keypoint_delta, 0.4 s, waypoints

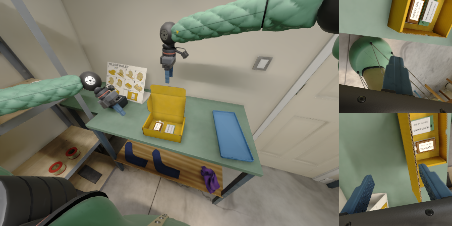R -1 282 618, 0 100 0, -24 0 -97, 72. L -256 416 462, 52 84 -13, 82 -54 -20, 0. Base. Head 17 41. Camera 1451, 0 67 75, 100 0 0

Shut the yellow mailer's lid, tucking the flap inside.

R499501501499500499499500499 L500500500504497499496502501 B500500500
